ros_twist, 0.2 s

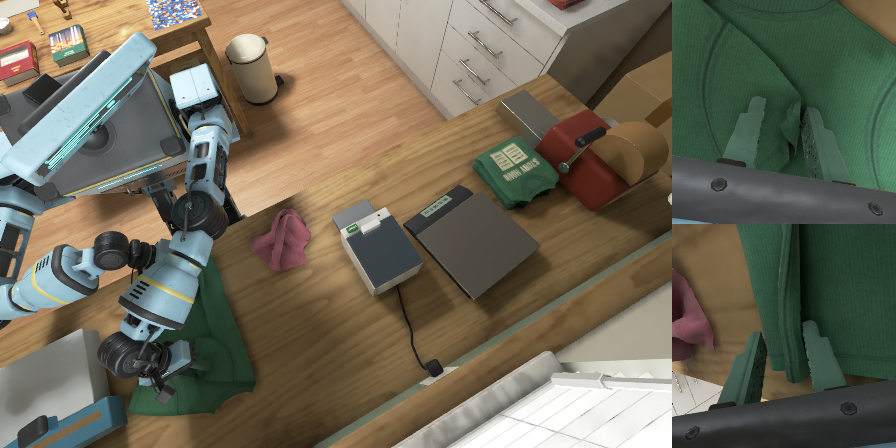R 420 53 33, 19 58 -79, 8 -81 -58, 31. L 685 -4 36, 23 19 -95, 8 -98 -18, 31. Base. Camera 840 363 874, -40 10 -91, 39 92 -7

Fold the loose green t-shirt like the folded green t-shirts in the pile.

right_twist: {linear: {x: 0.002, y: -0.038, z: 0.052}, angular: {x: -0.01, y: 0.02, z: 0.00}}
right_gripper: {position: 0.034}
left_twist: {linear: {x: -0.001, y: -0.011, z: 0.059}, angular: {x: -0.33, y: -0.01, z: 0.00}}
left_gripper: {position: 0.034}
cmd_vel: {linear: {x: 0.000, y: 0.000}, angular: {z: 0.00}}
